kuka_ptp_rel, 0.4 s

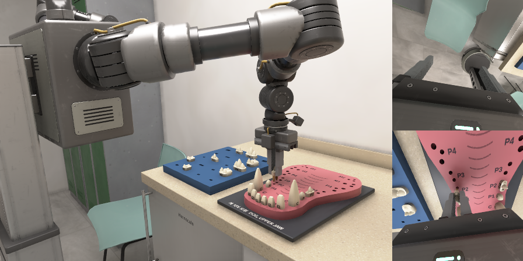R joints 102 50 -119 112 -69 0 -31, 467 -357 75, 0 0 -100, 2 -100 0, 12. L joints -23 130 19 118 -63 27 140, 413 457 268, 0 0 -100, 0 -100 0, 110. Torso joints 811. Base. Camera -233 -853 400, 62 75 -23, 76 -65 -5

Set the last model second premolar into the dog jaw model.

R: PTP_REL {A1 -0.87, A2 0.04, A3 -0.14, A4 -0.35, A5 0.56, A6 -0.69, A7 -0.39}
R: GRIP(0.0)
